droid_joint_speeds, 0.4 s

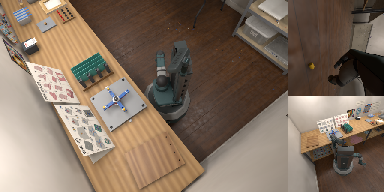R joints 97 88 81 -47 -62, -35 -619 101, -59 -46 -66, 62 -78 -1, 16, tips 15 25 124, 15 69 125, 6 43 75. Torso joints 137. Base. Camera 233 825 2100, 1 -43 -90, -99 13 -8

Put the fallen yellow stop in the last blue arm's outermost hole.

[0.00, 0.37, -0.42, 0.03, -0.02, 0.83, 0.000, 0.000, 0.000, 0.000, 0.000, 0.000, 0.000, 0.000, 0.000, 0.000, 0.000, 0.000, 0.000]
